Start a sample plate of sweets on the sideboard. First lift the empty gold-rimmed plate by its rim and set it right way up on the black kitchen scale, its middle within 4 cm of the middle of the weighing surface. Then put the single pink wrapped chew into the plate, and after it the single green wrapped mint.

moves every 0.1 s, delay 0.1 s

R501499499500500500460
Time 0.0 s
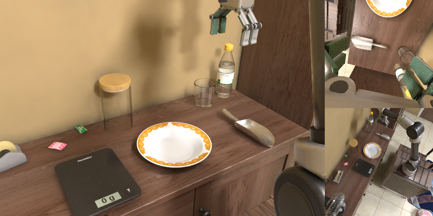C530 R555559459500600500451500587112

R499502498499502499460
R495507496498505497460
R489515493498509493500
R484523489497513490460
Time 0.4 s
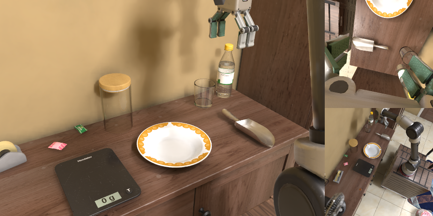C530 R554561458503600498455503589100

R479528485497516487460
R476530482499517484460
R475529480502518482460
R475528480505518481460
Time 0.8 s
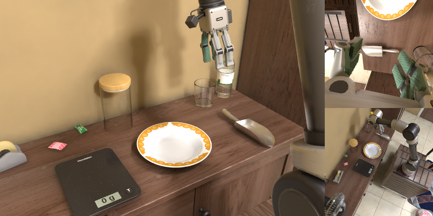C530 R542575450525596491483513598068

R475526480508516482460
R475525479511515482477
R476522478514514483500
R476521479516512485500
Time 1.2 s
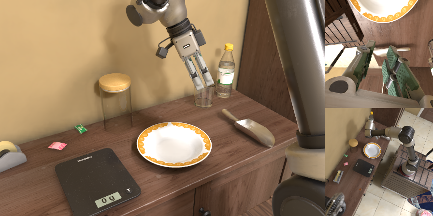C530 R533585443547588495505503600023

R475520478518510486500
R475519478521509488500
R475518477523507490500
R475517476524505493500
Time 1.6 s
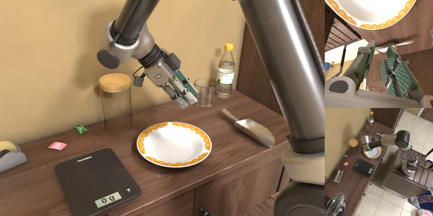C530 R520595433566574512517470594024

R474518475525503496500
R474518475526501498500
R475518474526500501500
R475519472525498504500
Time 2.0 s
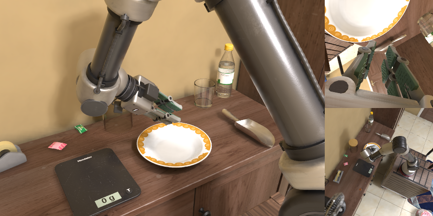C530 R510602424571562533516440579024

R476521470525496507500
R476522468524495509500
R478522468521495511500
R481522469518494512500
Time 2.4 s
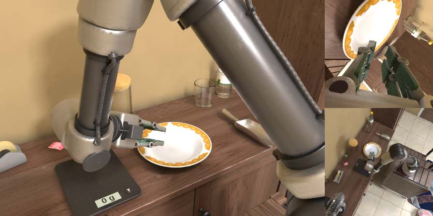C530 R498611412563551558518417553024

R486519474514495511500
R492514481509496509500
R496507490504498506500
R499501496
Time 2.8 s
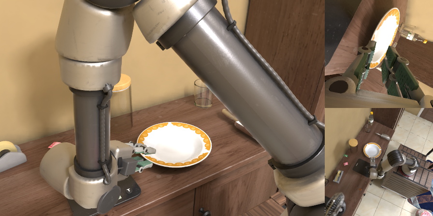C530 R493619402552546572525411539024

R501499499500500501500
hold
hold
R503502501501500500500
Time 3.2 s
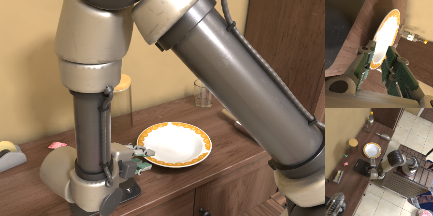C530 R492619402551547572527411538024

R505508502502500499500
R508515506503500498500
R512518511504500497500
R514517515503500498500
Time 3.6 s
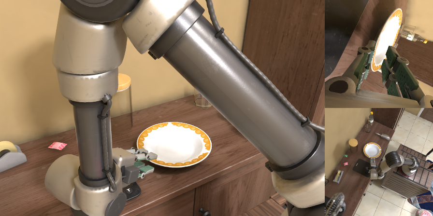C530 R495625404553542574524409534024

R514513516
R512508514
R510505511500500500500
R506502507
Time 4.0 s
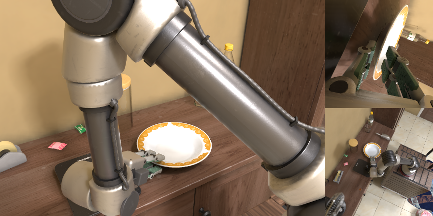C530 R500630410553541574523409533024

hold
hold
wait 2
R502498500
R502497500
